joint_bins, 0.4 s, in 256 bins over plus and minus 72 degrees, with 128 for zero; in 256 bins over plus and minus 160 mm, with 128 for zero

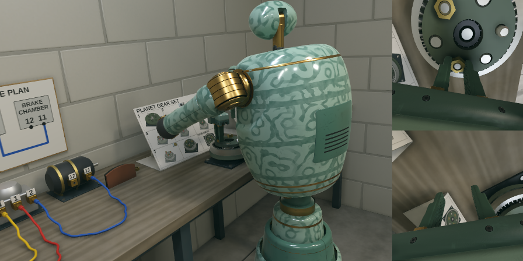R joints 87 35 -79 95 -138 117 114, 514 -165 145, -1 -1 -100, -100 7 1, 46. L joints 68 19 -69 113 119 -140 -140, 393 42 108, 0 0 -100, -99 16 0, 22. Torso joints 302. Base. Camera -717 870 557, 81 -52 -28, -56 -83 -9

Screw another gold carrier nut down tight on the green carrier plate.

128 128 128 128 128 128 128 106 122 126 134 128 131 117 92 0 128 128 128 128
